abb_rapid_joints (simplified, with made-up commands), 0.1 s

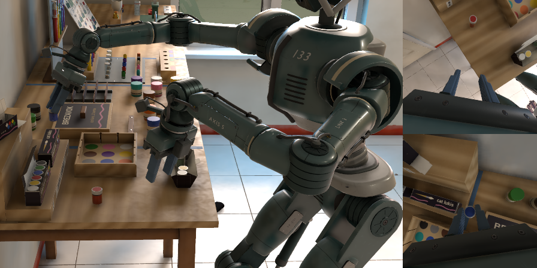R joints 81 58 -80 73 84 -60 2, 628 -402 116, 50 12 -86, 22 -98 -1, 25. L joints 79 42 -73 107 84 -83 2, 473 110 141, 16 -27 -95, -87 -49 -1, 43. Torso joints 345. Base. Camera 848 1309 780, -33 -85 -40, -94 35 4
T_ROB_R: MoveAbsJ [80.9,58.0,-80.4,72.9,84.1,-59.8,2.1], v10, fine, tool0;
T_ROB_R: g_MoveTo 24.8;
T_ROB_L: MoveAbsJ [79.1,41.6,-73.0,106.8,83.6,-83.4,2.4], v10, fine, tool0;
T_ROB_L: g_MoveTo 43.0;
Set_torso [344.7];
Set_base [0.0,0.0,0.0];

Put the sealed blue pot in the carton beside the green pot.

T_ROB_R: MoveAbsJ [80.7,60.7,-79.0,82.1,86.1,-61.6,-1.4], v400, fine, tool0;
T_ROB_R: g_MoveTo 21.6;
T_ROB_L: MoveAbsJ [79.1,42.0,-72.8,106.8,83.8,-83.4,2.0], v30, fine, tool0;
